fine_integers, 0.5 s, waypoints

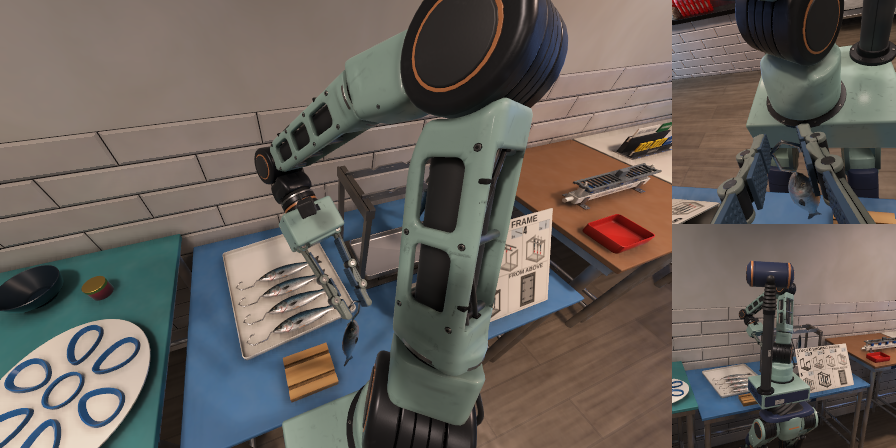R 205 6 338, -80 -23 -56, -27 96 0, 29. Base. Head -19 44. Camera -3 108 742, 68 -24 -69, -33 -94 0
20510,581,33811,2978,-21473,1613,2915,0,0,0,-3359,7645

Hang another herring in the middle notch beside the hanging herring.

28958,-3787,33894,7863,-20546,4204,2566,-7,5,0,-3356,7646
